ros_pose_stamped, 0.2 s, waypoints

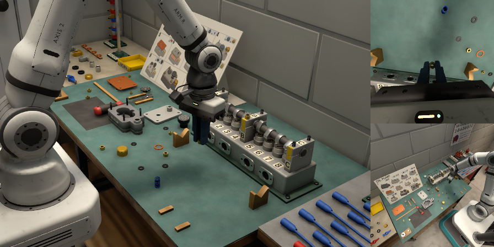R 470 -51 111, 0 0 -100, -26 97 0, 12. Base. Camera -135 -857 709, 50 72 -48, 83 -56 1
pose: {position: {x: 0.4700, y: -0.0510, z: 0.1110}, orientation: {x: 0.129, y: -0.992, z: 0.002, w: 0.000}}
gripper: {position: 0.0123}
base: {forward: 0.0000, left: 0.0000, turn_left: 0.000}

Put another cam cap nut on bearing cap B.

pose: {position: {x: 0.5136, y: -0.0544, z: 0.1433}, orientation: {x: 0.313, y: -0.950, z: 0.001, w: 0.003}}
gripper: {position: 0.0068}
